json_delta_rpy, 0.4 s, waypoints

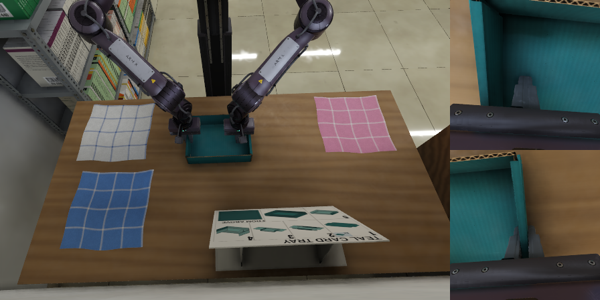R 462 -126 30, 0 0 -100, -2 -100 0, 9. L 466 73 15, 1 0 -100, -2 -100 0, 0. Base. Camera 964 12 871, -47 0 -88, 5 100 -2

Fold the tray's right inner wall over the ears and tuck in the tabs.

{"right": {"position": {"x": 0.7, "y": -0.3, "z": -11.2}, "rotation": {"roll": 0.0, "pitch": 0.1, "yaw": -0.1}, "grip": 0.07}, "left": {"position": {"x": -1.9, "y": 1.9, "z": -9.5}, "rotation": {"roll": 0.2, "pitch": 0.3, "yaw": 0.1}}, "base": {"forward": 0.0, "left": 0.1, "turn_left": 0.0}}
